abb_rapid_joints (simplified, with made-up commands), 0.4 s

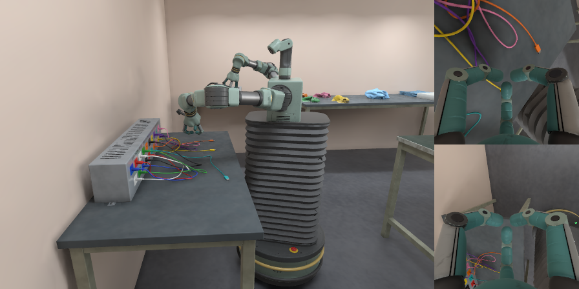R joints 143 72 -116 119 -124 117 24, 423 -412 268, 36 -13 -93, -87 31 -38, 13, tips 0 -14 132, 12 7 132, -13 8 133. L joints 103 53 -109 107 -78 59 -57, 492 162 105, 7 -57 -82, 10 -81 58, 13, tips 0 15 133, 13 -7 132, -12 -7 133. Torso joints 278. Base. Camera 11 1543 487, 24 -92 -30, -97 -24 -2
T_ROB_R: MoveAbsJ [143.5,72.1,-116.1,119.2,-123.7,116.6,24.0], v10, fine, tool0;
T_ROB_R: g_MoveTo 13.0;
T_ROB_R: Set_thumb [0.0,-14.4,132.2];
T_ROB_R: Set_index [12.3,7.1,132.4];
T_ROB_R: Set_middle [-12.7,7.6,132.7];
T_ROB_L: MoveAbsJ [102.9,53.4,-109.0,106.6,-78.4,59.4,-57.4], v10, fine, tool0;
T_ROB_L: g_MoveTo 12.8;
T_ROB_L: Set_thumb [0.0,14.6,132.7];
T_ROB_L: Set_index [12.5,-6.9,132.4];
T_ROB_L: Set_middle [-12.3,-7.3,132.6];
Set_torso [277.8];
Set_base [0.0,0.0,0.0];

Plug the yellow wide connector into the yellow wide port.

T_ROB_R: g_MoveTo 12.7;
T_ROB_R: Set_thumb [0.0,-14.6,132.3];
T_ROB_R: Set_index [12.1,6.8,132.4];
T_ROB_R: Set_middle [-12.4,7.7,132.8];
T_ROB_L: MoveAbsJ [101.5,52.3,-108.4,104.1,-74.2,71.8,-84.4], v100, fine, tool0;
T_ROB_L: g_MoveTo 13.0;
T_ROB_L: Set_thumb [0.0,14.5,133.0];
T_ROB_L: Set_index [12.7,-7.1,132.6];
T_ROB_L: Set_middle [-12.7,-7.2,132.8];
